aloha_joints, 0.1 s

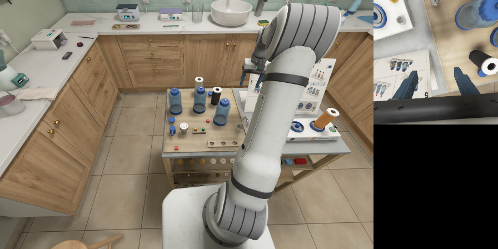R joints 23 33 86 0 62 -8, 603 -233 198, 0 0 -100, 26 97 0, 67. Torso joints 499. Base. Camera -2 143 703, 60 -6 -80, -10 -100 0
[0.405, 0.572, 1.498, 0.000, 1.075, -0.144, 0.61, 0.499, 0.000, 0.000, 0.000]

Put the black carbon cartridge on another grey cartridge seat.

[0.315, 0.599, 1.481, 0.006, 1.064, -0.057, 0.61, 0.499, 0.000, 0.000, 0.000]
